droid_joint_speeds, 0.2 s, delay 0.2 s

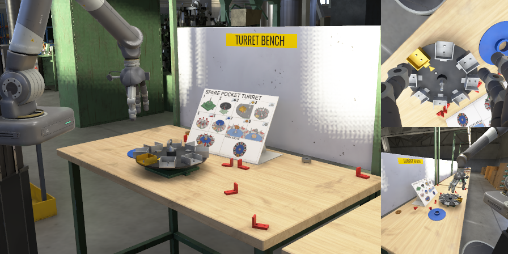R joints -8 12 45 124 -27 54 -59, 332 317 1106, 1 1 -100, -26 97 1, 114, tips 0 -69 180, 30 83 179, 0 69 182, -30 90 177. Torso joints 861. Base. Camera 1076 -1292 1450, -30 93 -23, 95 30 -3

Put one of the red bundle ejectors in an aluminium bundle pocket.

[0.00, 0.00, 0.00, 0.00, 0.00, 0.00, 0.00, 0.00, 0.000, 0.000, 0.000, 0.000, 0.019, -0.015, 0.000, 0.000, 0.000, 0.000, 0.024, -0.020, 0.000, 0.000, 0.000, 0.00]
